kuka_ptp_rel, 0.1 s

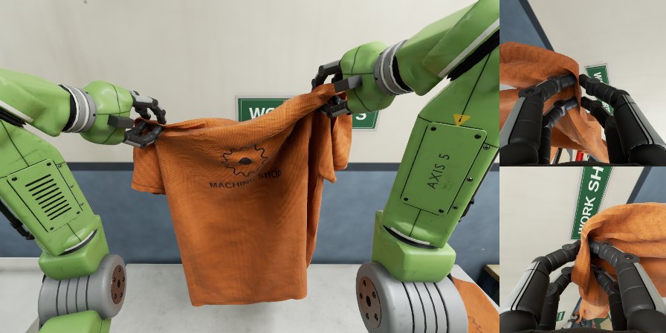R joints 2 44 79 60 141 142 -65, 578 -144 791, 92 24 -31, -25 -25 -94, 0, tips 19 -4 147, 18 11 147, -18 5 147, -18 -5 147. L joints 13 54 41 97 135 165 -84, 580 194 741, 92 -25 -31, 22 -33 92, 0, tips 18 -1 146, 18 -16 145, -18 -13 145, -18 2 147. Torso joints 779. Base. Head 0 26. Camera 127 0 857, 90 0 -44, 0 -100 0

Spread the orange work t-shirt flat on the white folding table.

; hold
